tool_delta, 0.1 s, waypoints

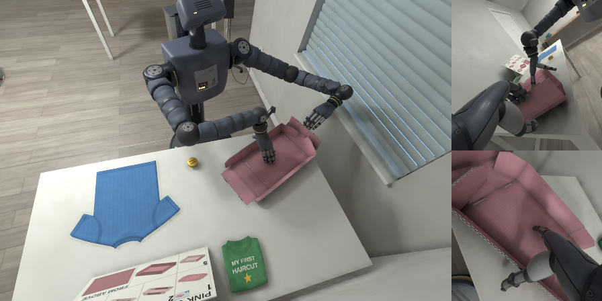R 215 874 574, -21 96 20, 69 29 -67, 96, tips 35 -10 123, 25 137 104, 4 153 103, -16 136 106, -37 120 89. L 461 794 670, -36 89 -29, 70 46 55, 48, tips 15 -15 124, 21 -79 125, 4 -78 125, -12 -79 122, -28 -81 109. Base. Camera 1677, 4 85 53, 100 -5 0

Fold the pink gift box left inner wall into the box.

R499500505504500500500t470503500i500498503m500492507r500498502l500500500 L499503504499500500500t500500500i500500501m500500500r500500500l500500500 B500500500
